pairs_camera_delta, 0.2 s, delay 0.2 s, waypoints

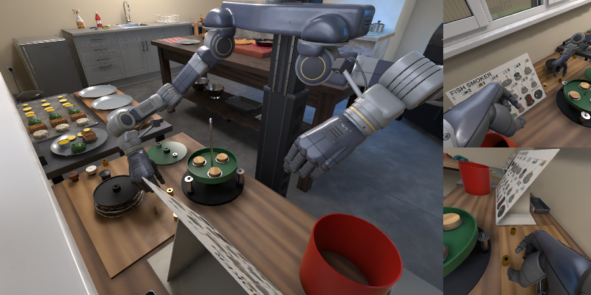R -197 128 755, 40 70 58, 22 55 -81, 21, tips 15 22 124, 15 72 125, 7 44 74, -10 40 66, -22 39 59. L 155 37 483, -19 58 79, 86 -28 41, 9, tips 15 -30 124, 15 -64 126, 6 -44 74, -10 -40 66, -21 -39 60. Base. Camera 582, 0 -83 -56

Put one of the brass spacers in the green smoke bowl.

R: position x=+16 y=+12 z=+11 rotation rx=+0.0 ry=-0.1 rz=+0.1 grip=-6 thumb thumb_x=+0 thumb_y=+3 thumb_z=+0 index index_x=+0 index_y=-1 index_z=+0 middle middle_x=+0 middle_y=+0 middle_z=+0 ring ring_x=+0 ring_y=+0 ring_z=-1 little little_x=+1 little_y=+0 little_z=+0 | L: position x=+0 y=-1 z=+0 thumb thumb_x=+0 thumb_y=+0 thumb_z=+0 index index_x=+0 index_y=+0 index_z=+0 middle middle_x=+0 middle_y=+1 middle_z=+0 ring ring_x=+0 ring_y=-1 ring_z=-1 little little_x=+0 little_y=+0 little_z=-1 | base forward=-1 left=-1 turn_left=+0.0
